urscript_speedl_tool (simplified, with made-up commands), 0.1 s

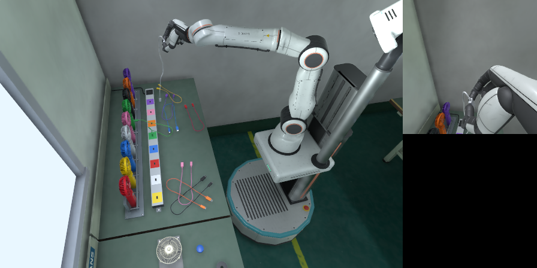R -185 605 1051, -67 73 16, -2 -23 97, 1, tips 24 51 153, 26 82 156, 9 64 89, -14 61 79, -31 60 72. Base. Camera 1137, -1 77 64, 100 1 0

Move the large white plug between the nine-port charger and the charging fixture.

speedl(in_tool([-0.034, -0.231, -0.022, 0.07, 0.28, 0.14]), a=5)
rq_move(255)
set_thumb([0.000, 0.000, 0.000])
set_index([0.000, 0.000, 0.000])
set_middle([0.000, 0.000, 0.000])
set_ring([0.000, 0.000, 0.000])
set_little([0.000, 0.000, 0.000])
set_base([0.000, 0.000, 0.00])
